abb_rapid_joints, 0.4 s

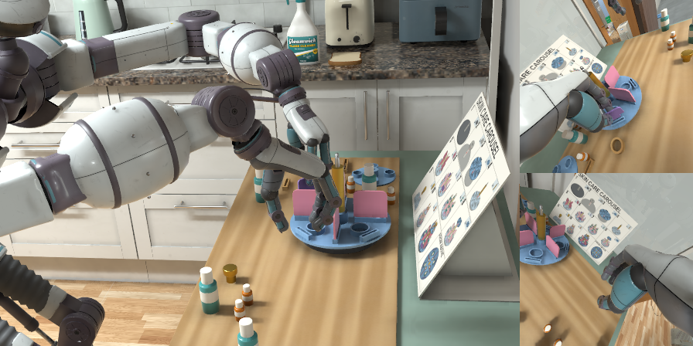R joints 134 61 -91 102 -99 64 -153, 803 -294 212, -1 0 -100, 95 30 -1, 38, tips 21 29 153, 34 87 155, 9 87 155. L joints 124 48 -91 105 80 -50 15, 781 85 115, 4 -3 -100, -69 72 -5, 0, tips 21 -48 153, 34 -67 155, 9 -68 154. Torso joints 328. Base. Camera 963 -1377 821, -18 89 -42, 98 16 -8
T_ROB_R: MoveAbsJ [134.4,61.0,-91.1,102.3,-98.9,63.7,-153.2], vmax, fine, tool0;
T_ROB_R: g_MoveTo 37.7;
T_ROB_R: Set_thumb [21.5,28.7,153.0];
T_ROB_R: Set_index [33.8,86.6,154.6];
T_ROB_R: Set_middle [9.5,87.0,154.8];
T_ROB_L: MoveAbsJ [124.3,48.0,-90.8,105.3,80.2,-50.4,14.8], vmax, fine, tool0;
T_ROB_L: g_MoveTo 0.0;
T_ROB_L: Set_thumb [21.4,-47.7,152.5];
T_ROB_L: Set_index [33.9,-67.3,154.5];
T_ROB_L: Set_middle [9.2,-67.8,154.0];
Set_torso [328.2];
Set_base [0.0,0.0,0.0];

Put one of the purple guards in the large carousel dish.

T_ROB_R: MoveAbsJ [134.3,61.0,-91.1,102.3,-98.9,63.6,-153.3], vmax, fine, tool0;
T_ROB_R: Set_thumb [21.6,28.5,153.0];
T_ROB_R: Set_index [33.8,86.4,154.8];
T_ROB_L: MoveAbsJ [123.2,47.7,-90.7,104.7,80.3,-49.4,13.8], vmax, fine, tool0;
T_ROB_L: Set_thumb [22.4,-58.2,149.1];
T_ROB_L: Set_index [32.7,-63.0,152.1];
T_ROB_L: Set_middle [8.2,-63.5,151.5];
Set_base [0.1,0.1,0.0];
